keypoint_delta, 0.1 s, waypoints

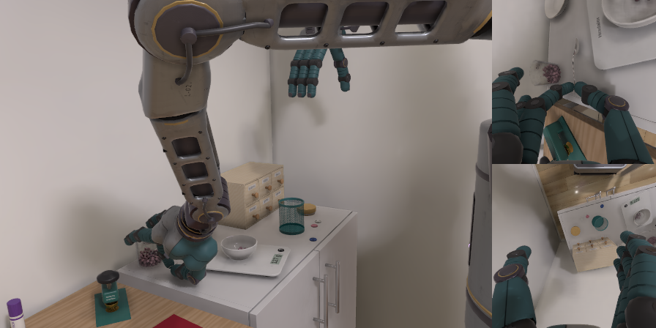R 251 78 1383, 0 100 0, -72 0 -69, 202, tips 0 -119 232, 37 116 235, 0 116 235, -37 116 235. L -208 489 990, -36 70 62, 69 65 -33, 0, tips 0 15 232, 37 -124 232, 0 -11 234, -37 -124 232. Camera 525, -1 23 97, 100 4 0

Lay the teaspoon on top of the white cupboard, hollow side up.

R500500500500500500500500500 L497497501504503499498497502t500501500i500500500m500499500
